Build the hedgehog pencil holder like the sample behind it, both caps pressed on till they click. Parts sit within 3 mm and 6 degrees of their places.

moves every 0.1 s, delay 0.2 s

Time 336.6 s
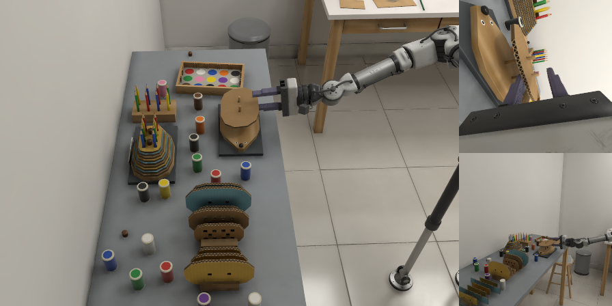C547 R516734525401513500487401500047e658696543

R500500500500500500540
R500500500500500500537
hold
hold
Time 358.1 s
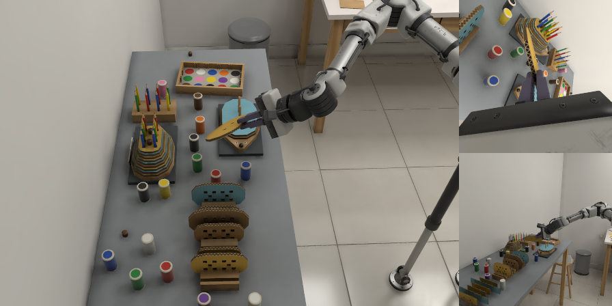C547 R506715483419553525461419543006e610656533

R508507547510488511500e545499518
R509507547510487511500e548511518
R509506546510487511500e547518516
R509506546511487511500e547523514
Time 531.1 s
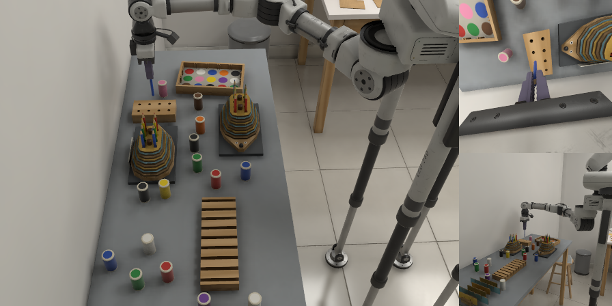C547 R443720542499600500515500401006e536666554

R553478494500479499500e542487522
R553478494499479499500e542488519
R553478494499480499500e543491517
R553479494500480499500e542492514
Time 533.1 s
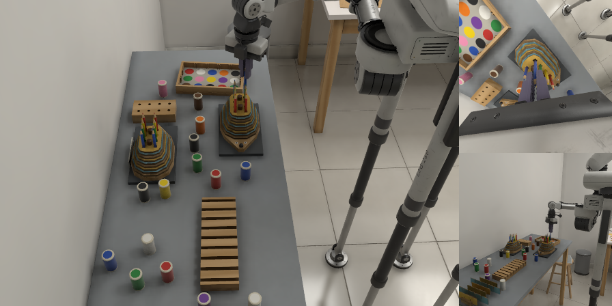C547 R511717533500600500587500451006e592665571

R500510502
R500513501
R500513500
R500515500
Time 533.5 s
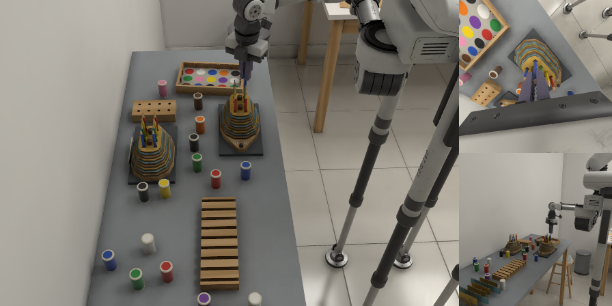C547 R511720534499600499587500451006e593667571

R500518500
R500518500
R500516500e500504500
R500510500
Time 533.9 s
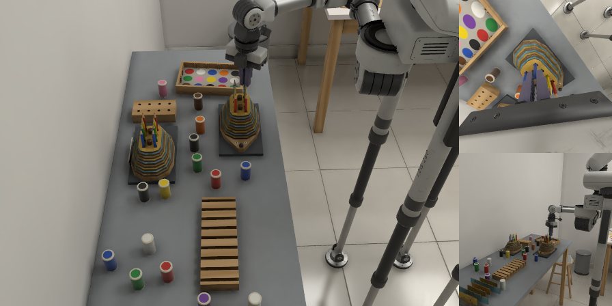C547 R511727533499600499587500451006e593671572

hold
hold
R500500500500500500511
hold
hold
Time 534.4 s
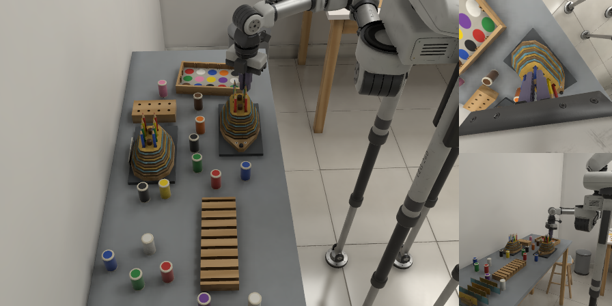C547 R511729533499600499587500451006e593671572

hold
R500498500
R500489500
R500478500
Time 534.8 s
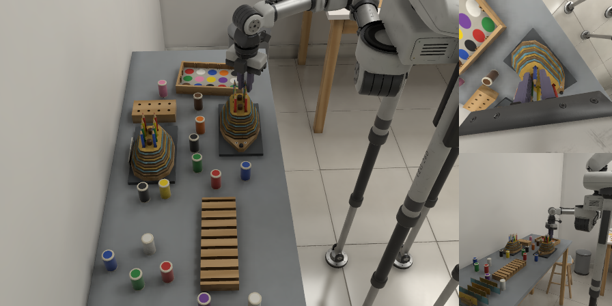C547 R511729533499600499587500451017e593671572

R501466500
R503459499500500500540
R514456493500500500540e511477497
R525457487500500500540e520477496
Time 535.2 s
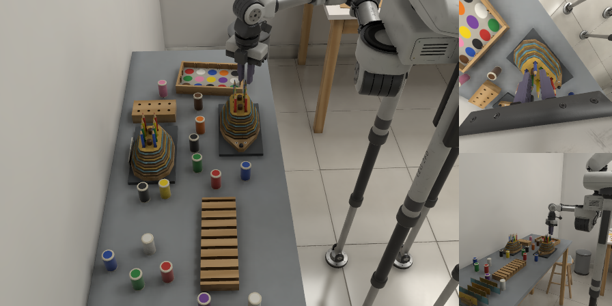C547 R511717533499600500587501451017e594666571

R531461485500500500540e524480495
R529467486499500500540e523486495
R523475489499500500540
R517482491500500500540
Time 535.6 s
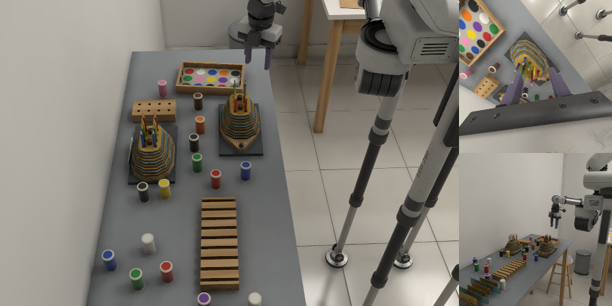C547 R522701528499600500587501451064e602658569

R509490495500500499531
hold
R500500500
hold
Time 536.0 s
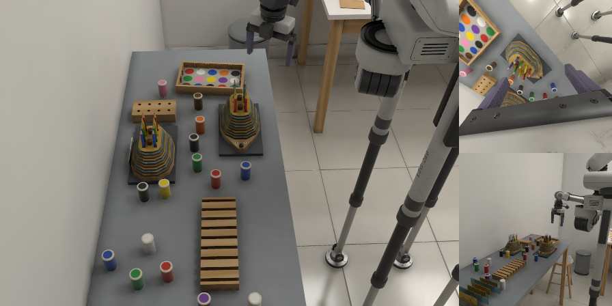C547 R526696526499600500587501451110e605656568

hold
hold
hold
hold
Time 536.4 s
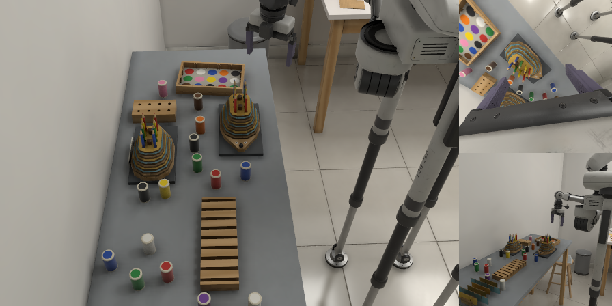C547 R526696526499600499587500451110e605656568

hold
hold
hold
hold
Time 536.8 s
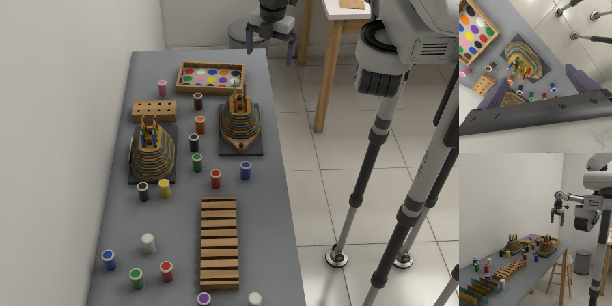C547 R526696526499600499587500451110e605656568

done
